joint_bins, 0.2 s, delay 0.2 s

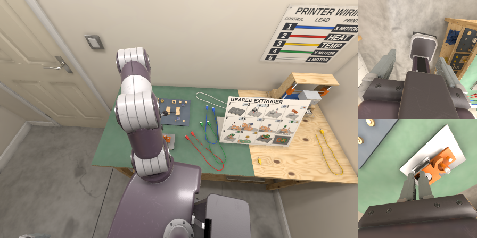R joints 67 25 48 111 -6 -4 -127, 157 -416 924, 1 0 -100, -91 42 0, 12. L joints -7 14 26 111 0 29 7, 388 145 1072, 0 0 -100, 0 -100 0, 94. Torso joints 841. Base. Head -79 58. Camera -46 -70 1703, 10 -52 -85, -98 -18 0

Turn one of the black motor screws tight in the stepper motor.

128 128 128 128 128 129 128 1 128 128 128 128 128 128 128 255 128 128 128 128 128 128
